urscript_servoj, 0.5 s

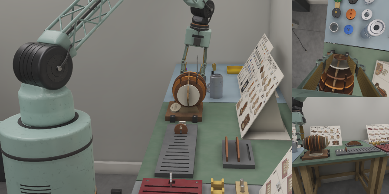R joints 31 55 73 9 57 -35, 845 -439 128, -1 15 -99, -1 -99 -15, 66. Torso joints 230. Base. Camera -1321 -517 700, 95 13 -29, 13 -99 -3
servoj([0.5400, 0.9564, 1.2824, 0.1501, 0.9946, -0.6140])
rq_move(159)
set_torso([0.230])
set_base([0.000, 0.000, 0.0000])

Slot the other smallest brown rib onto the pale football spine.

servoj([0.5571, 0.8568, 1.2783, 0.1400, 1.1006, -0.6128])
set_base([0.000, 0.000, -0.0001])
